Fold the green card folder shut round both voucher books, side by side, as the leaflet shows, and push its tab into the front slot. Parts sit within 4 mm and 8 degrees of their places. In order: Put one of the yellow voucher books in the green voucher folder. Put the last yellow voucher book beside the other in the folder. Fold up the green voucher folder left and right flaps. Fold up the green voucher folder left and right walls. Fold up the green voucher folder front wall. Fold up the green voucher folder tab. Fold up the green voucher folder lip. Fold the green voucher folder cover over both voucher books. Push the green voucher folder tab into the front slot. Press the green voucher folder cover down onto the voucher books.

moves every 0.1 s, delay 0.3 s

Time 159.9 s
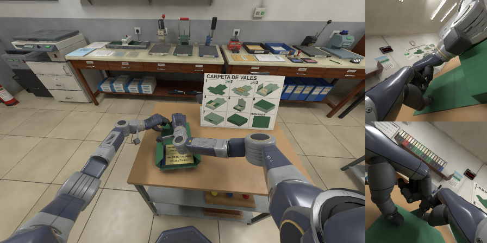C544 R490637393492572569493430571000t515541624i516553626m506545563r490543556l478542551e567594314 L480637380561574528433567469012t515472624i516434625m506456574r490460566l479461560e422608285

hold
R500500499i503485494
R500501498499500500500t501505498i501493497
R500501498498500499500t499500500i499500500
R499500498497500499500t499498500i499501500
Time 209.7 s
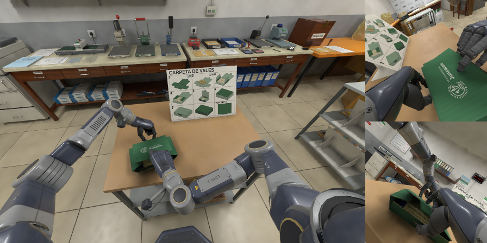C544 R470632327467576556462435566042t515507625i515584625m506544574r490540566l479539559e569599311 L458636356510597476407500462010t515471624i515436625m507456574r490460566l478461560e406590288

R499499503500500500500t501517499i502484498m500500497r500500497l501500497
Rt500502500i500505500m500500501r500500501l500500501 L501501497
Rt499500500i499512501r500500502l500500502
Lt502500500
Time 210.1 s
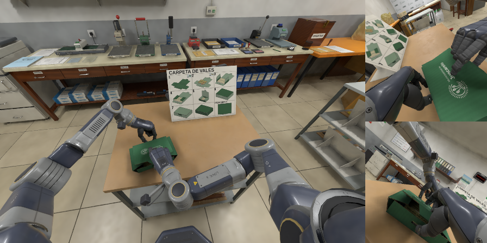C544 R469632329468578554461437567034t516510625i516574625m506544572r490540564l479539558e569598311 L459636355510597476408500462010t514471625i515436625m507456574r490460566l478461560e405591287

Ri500503500 L501500498i500500501
hold
R501501499t499503500
R501502499501500500500t499504500
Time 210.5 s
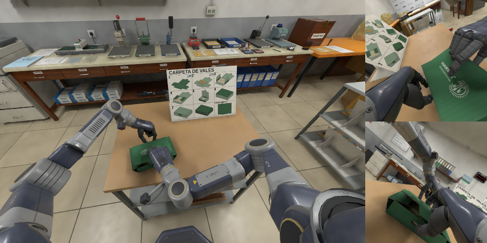C544 R469632329468578554461437567043t515507625i515585626m506544574r490540566l478539560e569598311 L459636354510597476408500462010t514471625i515436625m507456574r490460566l478461560e405591287

R501504500502500501500 L502500497t502500500
R500505500502500501500t499504500
R500506501 L501501497i500499499
R500507502499500499500 Lt503500500
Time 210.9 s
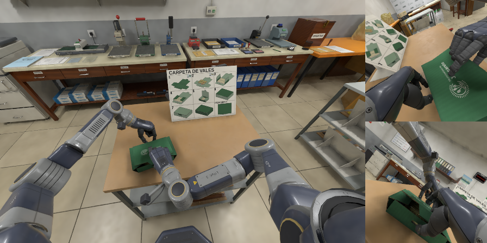C544 R469632329468577555461436567041t515509624i515584626m506544574r490540566l478539560e569598311 L459636354510597476408500462010t514471625i515436626m507456574r490460566l478461560e405591287

R500507504497500498500
R499504504496500497500t499502500
R499503504497500497500 L502500497
R499503503498500498500e498496503
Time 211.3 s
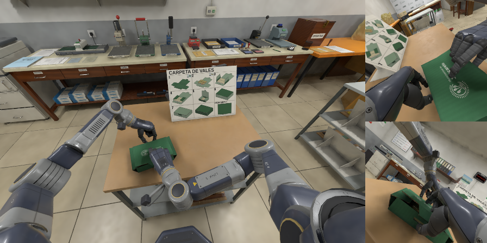C544 R469634329469579552460439569040t515509624i515584626m506544574r490540566l478539560e569599311 L459636355510597476408500462010t514471624i515435625m507456574r490460566l478461560e405591287

Re498497502 Lt504501500
R500502502500501500500
hold
Ri499499499
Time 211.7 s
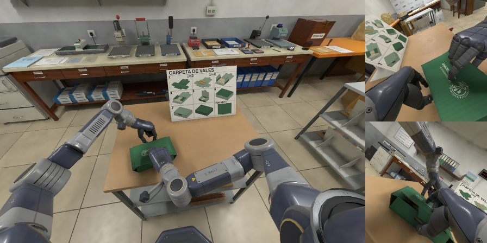C544 R469635330471582549458443571041t515509624i515585626m506544574r490540566l478539560e568597312 L459636354509597476408500462010t514471624i515435625m507456574r490460566l478461560e405591287

hold
R500502502500500500500t500504500 Lt505501500i500501501
R500503503498500499500
R500503504497500498500
R500503504496500497500 Lt505500500
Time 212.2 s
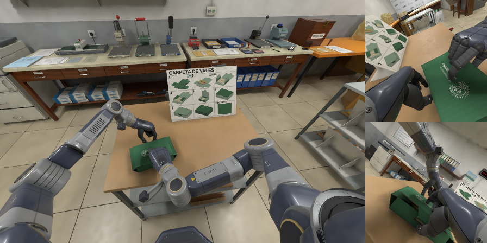C544 R468635330471583549459444571041t514509624i514584625m506544574r490540566l478539560e568597312 L459636354510597477408500462010t514471624i515435625m507456574r490460566l478461560e405592287

R500503503497500498500i501500501
R500503502498500499500
R500503502t500505501 Li500499499
Rt499505501 Lt505499501
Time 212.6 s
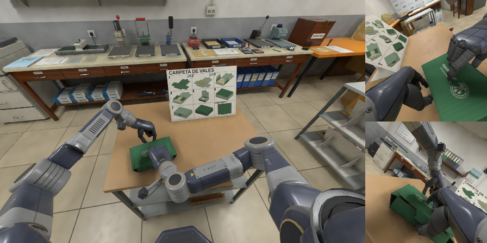C544 R468636330474586544456449574041t515508624i514584625m506544574r490540566l478539560e568596313 L459636355510597477408500462010t514471624i515436626m507456574r490460566l478461560e405592287

Rt499507501
Lt506499501
Rt499508500
R500502502499500499500 Lt506500500
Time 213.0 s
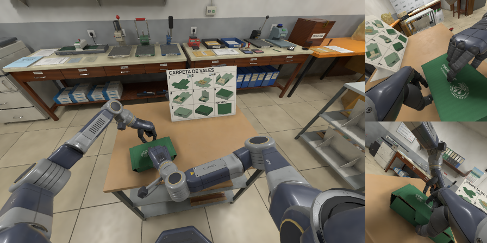C544 R468636330474587543456450575043t515507625i515585625m506544574r490540566l478539560e568596313 L459636355509597477408500462010t514471624i515435625m507456574r490460566l478461560e405592287

R500502501498500498500t499509499
R500501500497501497500
R500499499496501497500
R500498499494500496500t500509500i501497500
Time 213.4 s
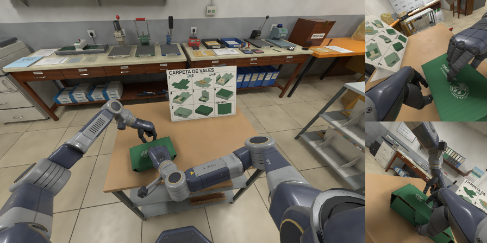C544 R468636330476588541456452576042t515508624i515586625m506544574r490540566l478539560e568596313 L459636354509597476408500462010t514471625i515435625m507456574r490460566l478461560e405591287

R499498499492499496500e496490506 Lt507500500
R499499499493500496500i501495500 Li500500501
R499500499495500497500t500509500i501493501
Ri501492501
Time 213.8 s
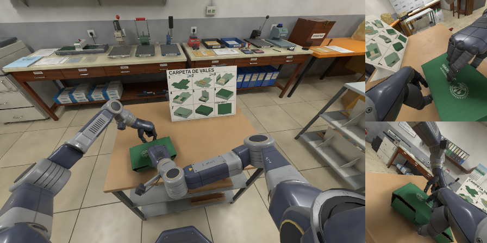C544 R468634329480592534454460580042t515509624i515588625m506544574r490540566l478539560e566594314 L459636354509597476408500462010t514471624i515435625m507456574r490460566l478461560e405591287

Rt501508500i501491501
R500502499498499498500i501490501
Ri502489501
Rt501509500i502488501
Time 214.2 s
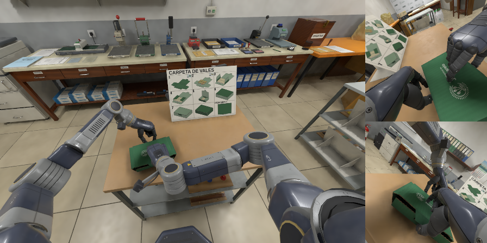C544 R468634329481593533454462580043t516509624i514589625m506544574r490540566l478539560e566593315 L459636354509597477408500462010t514471624i515436626m507456574r490460566l478461560e405591287

Rt501509500i502488500
R500504499499500499500t501509500i502487500 Lt508499500
R500504499500500500500t501509500i502486500
R501505498502500501500 Li500500499
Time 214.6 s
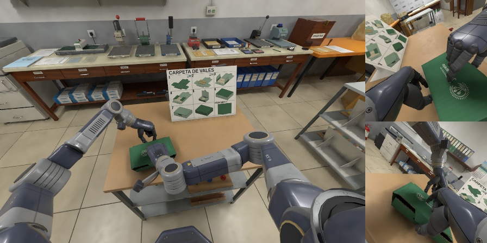C544 R468634329481592533454462580043t517508625i514588625m506544574r490540566l478539560e566593315 L459636354509597476407500462010t515471624i515436626m507456574r490460566l478461560e405591287

R502505498503500502500t501510499i502486499
R502505498504500502500t501511499
R502504498504500502500i502487499
R502503498503500502500i501488500
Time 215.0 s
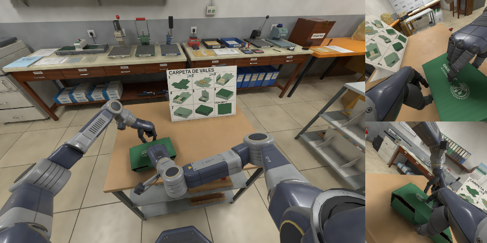C544 R469635329478590538455456578042t518507625i515585625m506544574r490540566l478539560e567595314 L459636354509597476407500462010t516471625i515436625m507456574r490460566l478461560e405591287

R501502498502500501500t501511500 Lt505498499
Rt500511500 Lt504498499
hold
Ri500491499
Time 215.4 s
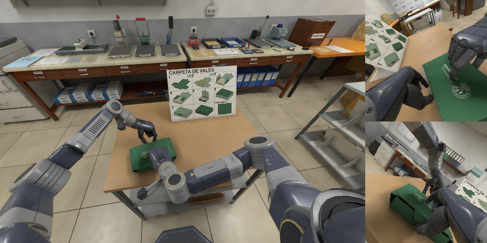C544 R469635328475587543457450575039t518509624i516582625m506544574r490540566l478539560e567597312 L459636354509597476407500462010t517471624i515436625m507456574r490460566l478461560e405592287

Lt503498500
hold
Ri500492500
R500502499500500500500 Lt503498500
R500502497501501501500t500510499i500493500
R500501496 Lt502498500
R500500495i501493500
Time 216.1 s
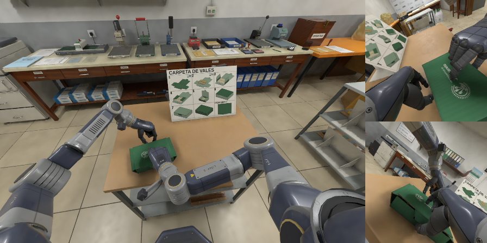C544 R469635328475587543456450575038t517510624i515582625m506544574r490540566l478539560e567597312 L459636354509597476407500462010t516471624i515436625m507456574r490460566l478461560e405592287

R500500494499500499500t501507500i501494500
R501499494496501498500 Lt501499500
R501497495493500496500t500505500
R500496497490500494500e496491506
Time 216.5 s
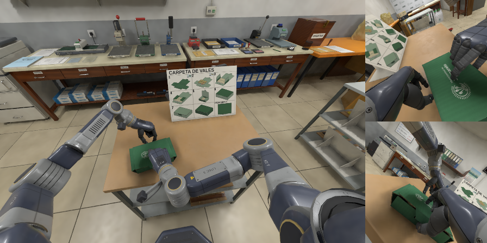C544 R469635327475586544458449575036t517513624i515583626m506544574r490540566l478539560e567598312 L459636354509597476407500462009t517470624i515436625m507456574r490460566l478461560e405592286

R499495499489500494500t499503500e494489507 Lt499500500
R499496500490500495500t499503500
R499498500492500496500
Rt499504500i502490500 Lt499501500
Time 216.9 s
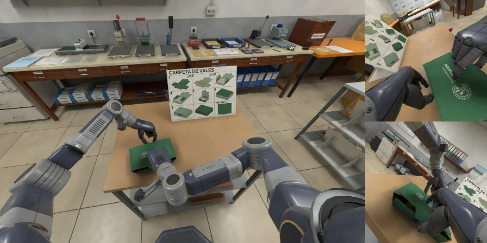C544 R469634325482592533455462581038t517512624i514586625m506544574r490540566l478539560e565595314 L459637354510597476407500462009t517470624i515436625m507456574r490460566l478461560e405592287

R500501499498499498500
Ri502489500
Rt498506500
hold
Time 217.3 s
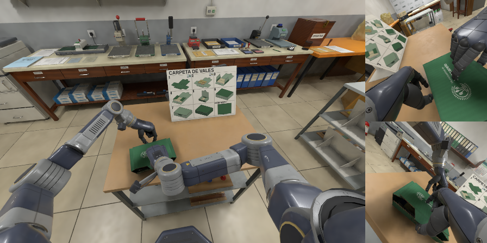C544 R469633325485595527454469583041t517509625i514586625m506544574r490540566l478539560e564594315 L459637354510597476407500462009t516470624i515436625m507456574r490460566l478461560e405592286

Ri502491499
R500501500
Ri501495499
Rt500504499i500498500
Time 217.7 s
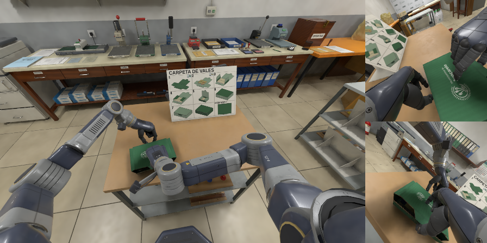C544 R469633325485595527453469583038t516510625i515581626m506544574r490540566l478539560e564594315 L459637354510597476407500462010t515471624i515436625m507456574r490460566l478461560e405592287

Ri500499500
Ri500500501
Rt500503500i499501501
Ri499502500
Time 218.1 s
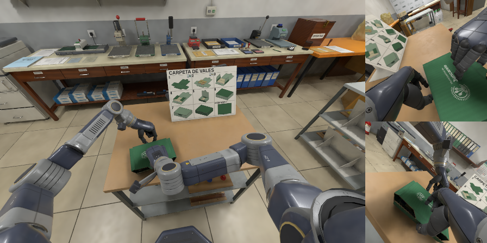C544 R469634325485595526453470583035t516511624i516579625m506544574r490540566l478539560e564594315 L459637354510597476407500462010t515471624i515436625m507456574r490460566l478461560e405592287

Rt500502500i499503500
Rt500501500i499504500
Ri500504500
Ri500503500
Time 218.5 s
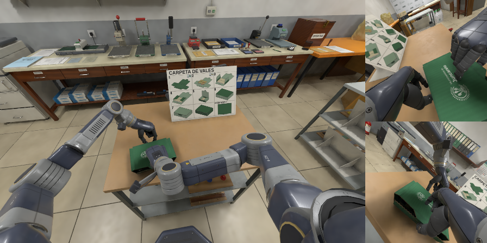C544 R469634325485595526453470583036t516511624i515580625m506544574r490540566l478539560e564594315 L459637354510597476407500462010t515471624i515436625m507456574r490460566l478461560e405592287

Rt500501500i500502500
Rt500500501
Ri500501500
hold
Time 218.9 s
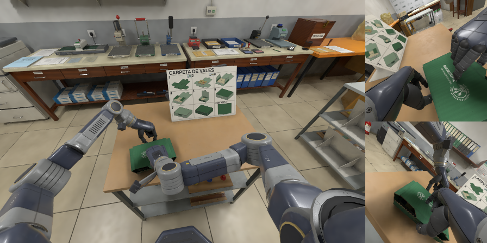C544 R469634325485595526453470583038t516511624i515584625m506544574r490540566l478539560e564594315 L459637354510597476407500462010t514471624i515436625m507456574r490460566l478461560e405592287

hold
hold
Lt502501500
R501500499501500501500t500501499
